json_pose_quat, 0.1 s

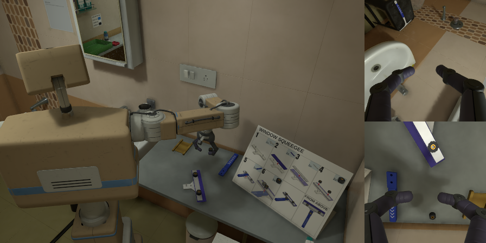R 266 -529 124, 0 0 -100, 58 82 0, 36, tips 0 -27 130, 0 26 130. L 452 286 271, 86 9 -51, 42 46 78, 35, tips 0 26 146, 0 -25 146. Base. Camera -799 -300 1076, 82 -9 -57, -11 -99 -1
{"right": {"position": [0.266, -0.529, 0.124], "rotation": [0.000, 0.303, 0.953, 0.000], "gripper": 0.036, "thumb": [0.000, -0.027, 0.130], "index": [0.000, 0.026, 0.130]}, "left": {"position": [0.452, 0.286, 0.271], "rotation": [0.402, 0.432, 0.754, 0.289], "gripper": 0.035, "thumb": [0.000, 0.026, 0.146], "index": [0.000, -0.025, 0.146]}, "base": [0.000, 0.000, 0.000]}

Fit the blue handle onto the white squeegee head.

{"right": {"position": [0.266, -0.534, 0.122], "rotation": [0.000, 0.305, 0.952, 0.000], "gripper": 0.037, "thumb": [0.000, -0.027, 0.129], "index": [0.000, 0.027, 0.130]}, "left": {"rotation": [0.402, 0.432, 0.754, 0.288], "index": [0.000, -0.026, 0.146]}}
